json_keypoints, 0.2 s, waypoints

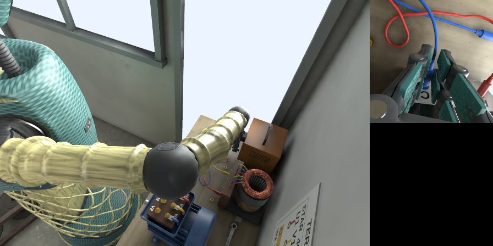R 810 49 839, 10 10 -99, 43 89 13, 12. Camera 582 -553 1709, 0 64 -76, 100 2 2
{"arm": {"points": [797.8, 36.7, 958.3, 803.3, 34.5, 837.4, 816.9, 62.8, 841.6]}}

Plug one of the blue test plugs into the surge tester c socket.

{"arm": {"points": [804.0, 32.5, 958.9, 813.1, 34.9, 838.8, 821.8, 52.7, 841.5]}}
